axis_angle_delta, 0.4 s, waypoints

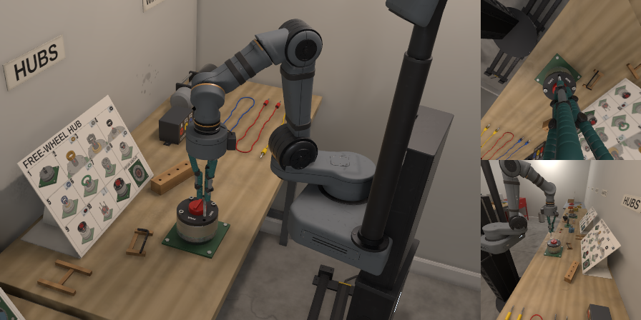R 365 230 183, 0 -1 -100, -9 100 -1, 10. Base. Camera -206 1168 1013, 38 -75 -55, -87 -49 7

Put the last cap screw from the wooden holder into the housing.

position: 0.0 -0.1 -1.7; rotation: 0.77 -0.49 0.41 0.6; gripper: 0.3
base: 0.0 0.0 0.0
